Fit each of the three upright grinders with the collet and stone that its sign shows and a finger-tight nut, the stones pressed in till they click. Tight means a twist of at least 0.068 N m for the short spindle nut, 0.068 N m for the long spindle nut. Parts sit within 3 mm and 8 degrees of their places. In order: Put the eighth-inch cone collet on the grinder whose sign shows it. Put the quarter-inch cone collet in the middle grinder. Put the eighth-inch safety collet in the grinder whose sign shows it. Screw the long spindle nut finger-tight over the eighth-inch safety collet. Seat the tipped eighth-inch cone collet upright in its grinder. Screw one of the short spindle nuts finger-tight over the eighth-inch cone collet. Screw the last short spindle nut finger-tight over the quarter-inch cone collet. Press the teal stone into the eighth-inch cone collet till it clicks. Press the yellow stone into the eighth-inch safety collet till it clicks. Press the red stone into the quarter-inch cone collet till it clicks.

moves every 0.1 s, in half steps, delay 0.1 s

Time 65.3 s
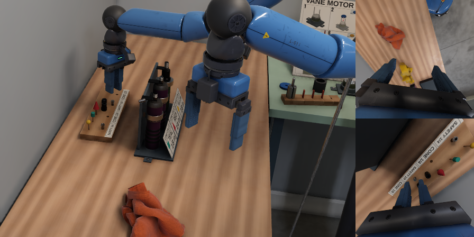C530 R461707641501600500431500427022e534631614 L521639474500600500575500434094e595602497

R500542500500512500500
R500538500499508502500
R500526500501504502500
R500514500
R501508498500500500500
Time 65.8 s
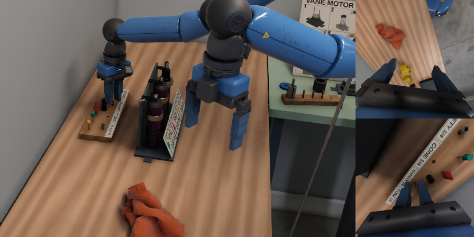C530 R461715641500600500427500432022e531628615 L521639474500600500575500434094e595602497

hold
hold
hold
R502498501500500500477
hold
hold
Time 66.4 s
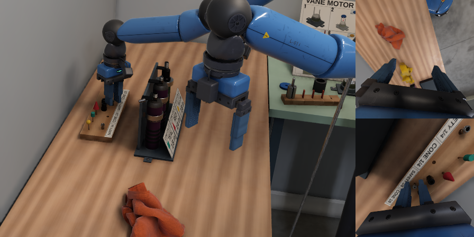C530 R461716641500600500427500432022e531628615 L521639474500600500575500434094e595602497

R500500500
hold
hold
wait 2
R500496500e498492501 L500494500
R500482500e498478501 L500482500e500482500
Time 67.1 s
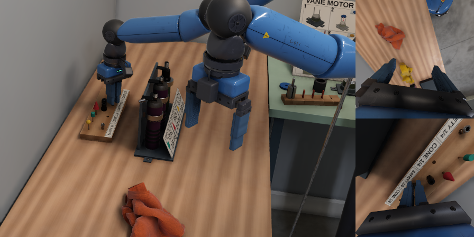C530 R461716641500600500427500432010e530627615 L521639474500600500575500434094e595601497

R500464500e500466500 L502466501e500466500
R502456501e500458500 L502458501e500460500
R504460501e498458501 L502460501e500460500
R502474501e498470501 L502474501e500472500
L500490500
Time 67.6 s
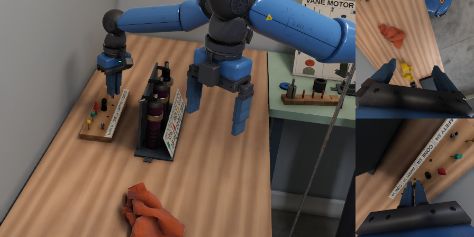C530 R461706641500600500427500432010e530617616 L521629474500600500575500434094e595592497

R498498499
hold
hold
hold
R502486501
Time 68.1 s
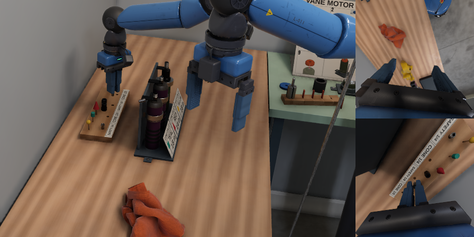C530 R460706641500600500427500432010e530617615 L521629474500600500575500434094e595592497

R502470501
R508448500500496500500
R515426500500490500500
R527416502501480498500
R541416502501470498500
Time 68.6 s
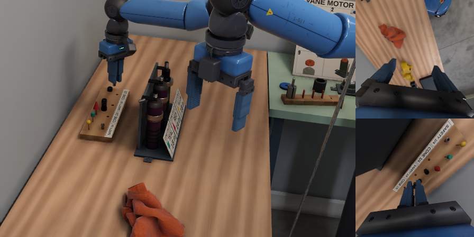C530 R463692641499600500431500428010e539625613 L521629474500600500575500434094e595592497

R553430503498464499500
R561446506498464499500
R567458506501464498500
R572466505501462498500
R574472505501464498500
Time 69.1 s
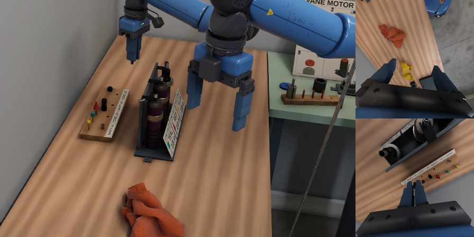C530 R478676642499600500458500409010e552635611 L521629474500600500575500434094e595592497

R572476505500466500500
R565482505503470503500
R553488503506476508500
R537492503504484507500
R521494500503492503500
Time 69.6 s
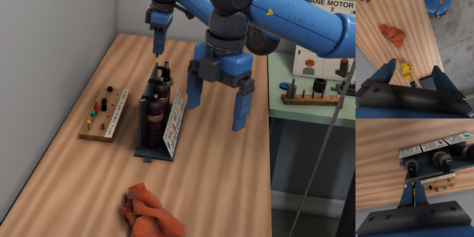C530 R495671643494600503485502401010e566641607 L521629474500600500575500434094e595592497

R508498500502496501500
hold
hold
hold
hold
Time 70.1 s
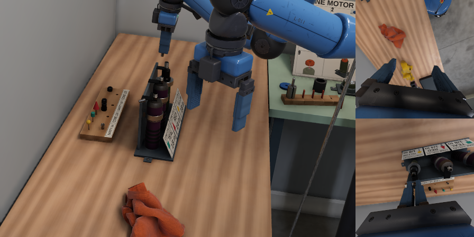C530 R497671643494600503488503401010e567641607 L521629474500600500575500434094e595592497

hold
hold
hold
R510506501
R519514499499500498500
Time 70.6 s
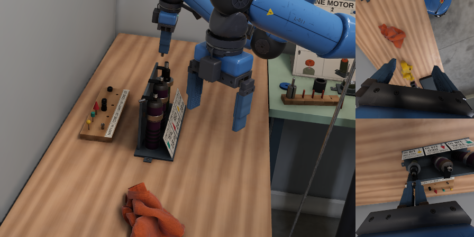C530 R498671643494600503488503401010e567642606 L521629474500600500575500434094e595592497

R519518499497500495500
R515522498496500493500
R509524498496500493500
R502524501498500493500
R499520502
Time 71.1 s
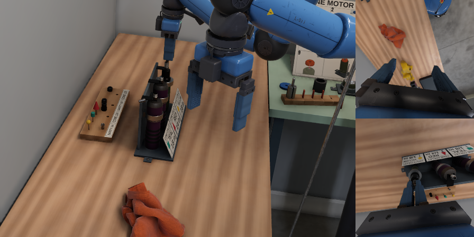C530 R501677643500600501488500401010e568642606 L521629474500600500575500434094e595592497

R500516500
R500510500
hold
hold
R500504500498500499500
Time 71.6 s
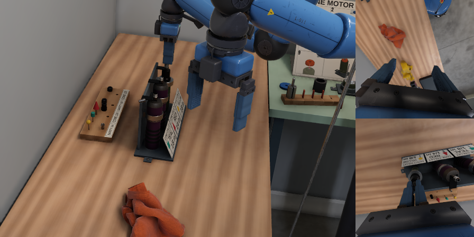C530 R501679643500600501488501401010e568642606 L521629474500600500575500434094e595592497

hold
hold
R502504501500500500510
hold
hold
hold
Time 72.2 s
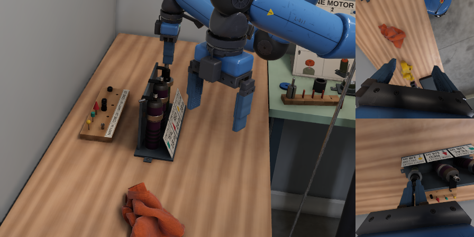C530 R501679643500600500488500401016e568642606 L521629474500600500575500434094e595592497

R500500500
hold
hold
hold
R500488500500500500509
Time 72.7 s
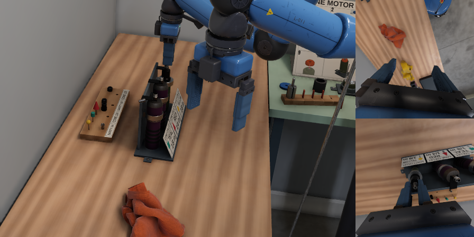C530 R501679643500600500488500401020e568642606 L521629474500600500575500434094e595592497

R498476499502500501500
R490462497504494507500
R482454497507486512500
R473468494506478508500
R461488490502470501500
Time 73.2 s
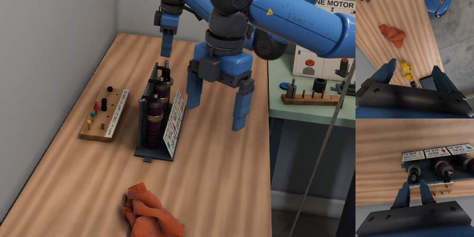C530 R497671642494600504498503400029e567642606 L521629474500600500575500434094e595592497

R445510488496458493500
R433524486496446486500
R424532483498440491500
R422536483499438498500
R424540483500436500500
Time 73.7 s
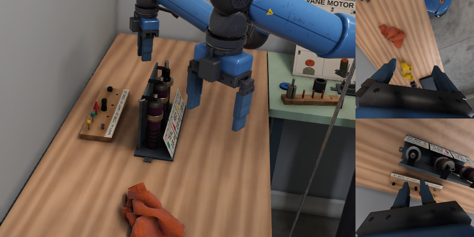C530 R478677638501600500547500412029e551634609 L521629474500600500575500434094e595592497

R424540481499436502500
R426538482499440502500
R429536485499444502500
R441532489499452502500
R453524490501462502500
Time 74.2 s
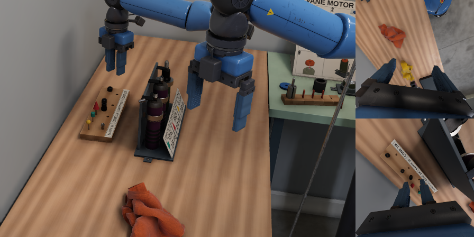C530 R461687634501600500584499446029e538625610 L521629474500600500575500434094e595592497

R469516493501474502500
R485508495499484502500
R494502498
hold
hold
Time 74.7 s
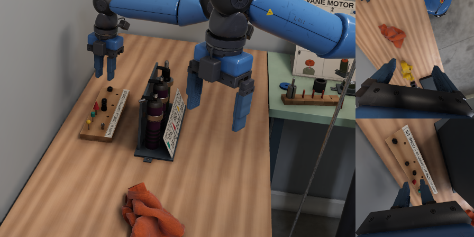C530 R455690632500600500592500462029e530619611 L521629474500600500575500434094e595592497

hold
hold
R500510500e498508499 L500510500e500510500
R500526500e498526499 L502526501e500528500
R500540500e498538499 L502540501e500542500
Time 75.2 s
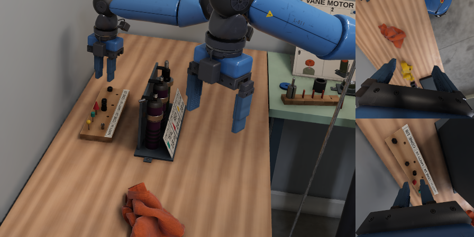C530 R455693632500600500592500461029e530621611 L521632474500600500575500434094e595595497

R500546500e498540499 L500546500e500544500
R500546500e498538499 L500546500e502542501
R500538500e500538500 L500540500e500538500
R500524500e501540498 L500524500e498532499
hold
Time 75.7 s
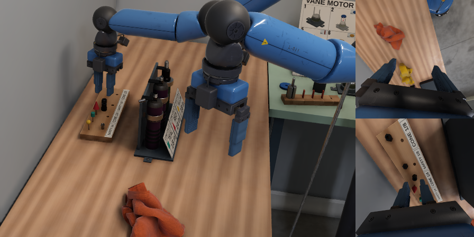C530 R454704632500600500592500461029e530632611 L521643474500600500575500434094e595606497

hold
hold
hold
hold
R500510500
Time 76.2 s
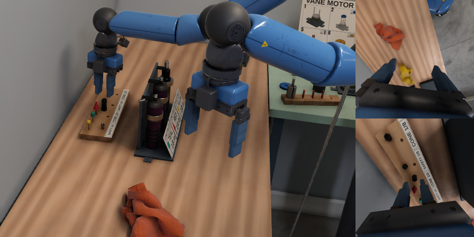C530 R454704632500600500592500461029e530633611 L521643474500600500575500434094e595606497

R502520501
R500532500
R499540502
R500536500
R500524500
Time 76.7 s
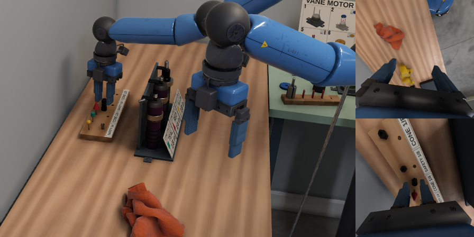C530 R454713632500600500592500461029e528630611 L521643474500600500575500434094e595606497

R500512500
R502506501
hold
R500500500
R500500500500500500480
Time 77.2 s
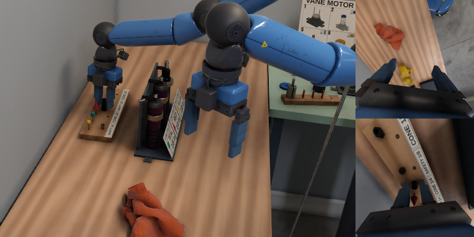C530 R455715632500600500592500461029e527628612 L521643474500600500575500434094e595606497

hold
hold
hold
hold
hold
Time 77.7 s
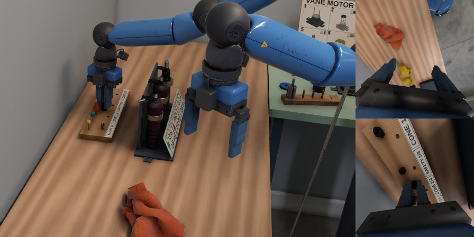C530 R455715632500600500592500461015e527628612 L521643474500600500575500434094e595606497

hold
R500498500500500500493
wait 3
R500490500e498488499 L502490501e500490500
R500474500e498472499 L502474501e500474500
R500458500e501462498 L500458500e500460500
R502450501e505464497 L502450501e498456499
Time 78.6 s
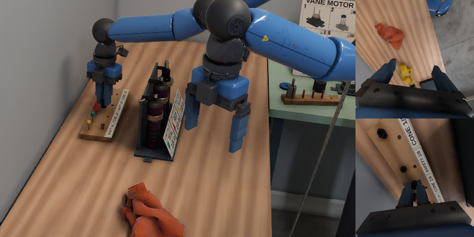C530 R454710632500600500592500461015e527623612 L521637474500600500575500434094e595601497

R502448501e507466498 L502450501e498456499
R502456501e502464499 L500456500e500458500
R502468501e496456501 L500468500e502464501
R500484500e493460502 L500484500e502476501
R500496500
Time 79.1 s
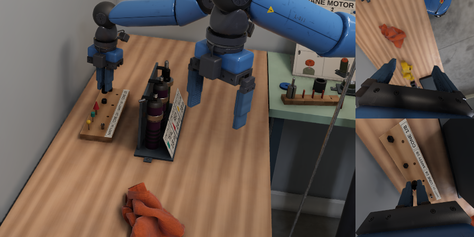C530 R454700632500600500592500461015e526613612 L521627474500600500575500434094e595591497

hold
hold
hold
R500486500
R504472501500496500500
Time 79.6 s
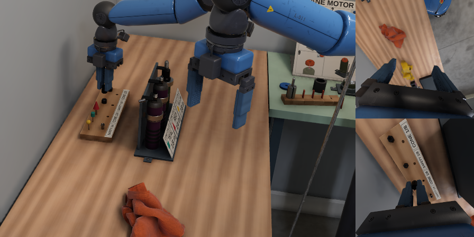C530 R454699632500600500592500461015e527614612 L521627474500600500575500434094e595591497

R520458504500484500500
R537448509500470500500
R556444515500454500500
R571444519501442498500
R580446520501438498500
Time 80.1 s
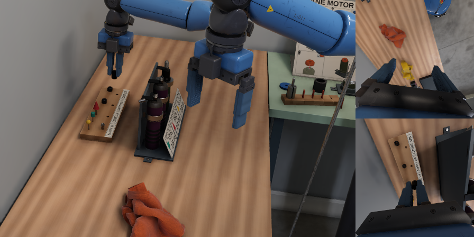C530 R466685635499600500600501494015e542627610 L521627474500600500575500434094e595591497

R580448520501436498500
R582452518501434498500
R583458516501436498500
R584468513502438501500
R583476510505440506500
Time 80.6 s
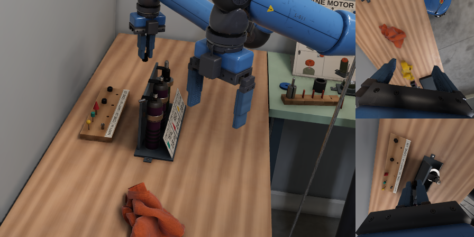C530 R488673640498600501586501552015e559637608 L521627474500600500575500434094e595591497

R573484507507448506500
R560490503505458506500
R541496502503472503500
R525500499504482501500
R513502500
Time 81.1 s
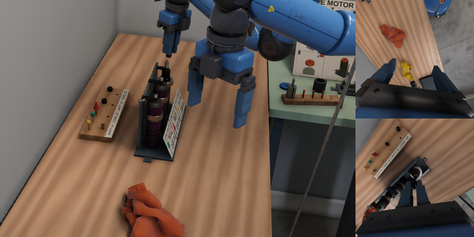C530 R502670641493600504562501578015e572642604 L521627474500600500575500434094e595591497

hold
hold
hold
hold
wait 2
R494506507497500497500
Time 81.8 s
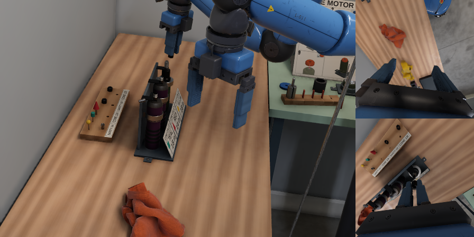C530 R503670641493600504562501579015e572642604 L521627474500600500575500434094e595591497

R486514512496500493500
R486518512497500491500
R491522508494500492500 L500500500
R496520505495500494500
R499514502
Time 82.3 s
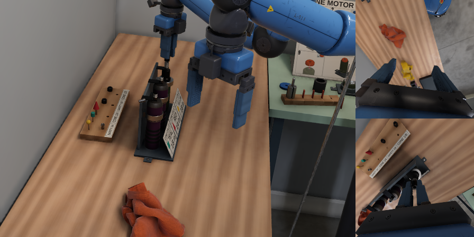C530 R500676644500600500562500578015e567640607 L521627474500600500575500434094e595591497

R501506498
hold
hold
hold
hold
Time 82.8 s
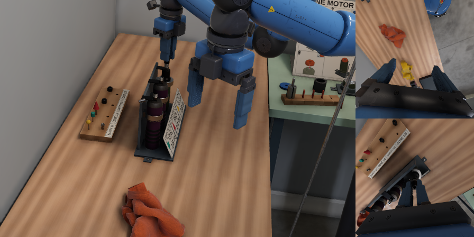C530 R500677643500600500562500579015e567640607 L521627474500600500575500434094e595591497

hold
R499504502
R499508502
R499510502
R500510500
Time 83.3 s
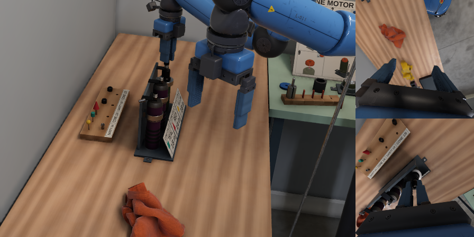C530 R500678643500600500562500579015e568640607 L521627474500600500575500434094e595591497

R500506500
hold
hold
R499500502500544500500
R499500502500588500500
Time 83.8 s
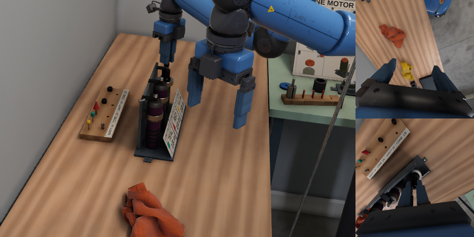C530 R500679643500600500572500569014e568641607 L521627474500600500575500434094e595591497

R499500502500604500500
R502500501500606500500
R500500500502608501500
R500500500500610500500
R500500500500610500500
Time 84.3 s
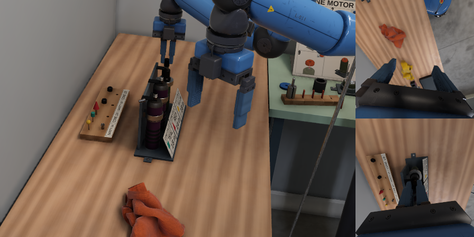C530 R500679643500600500597500475014e568641607 L521627474500600500575500434094e595591497

R500500500500608500500
R500500500500608500500
R500500500500610500500
R499500502500610500500
R498500501500610500500
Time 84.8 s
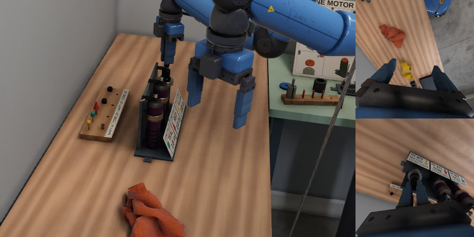C530 R500679643500600500527500404014e568641607 L521627474500600500575500434094e595591497

R498500501502610501500
R498500501502608501500
R498500501499608502500
R499500502499610502500
R499500502502610501500
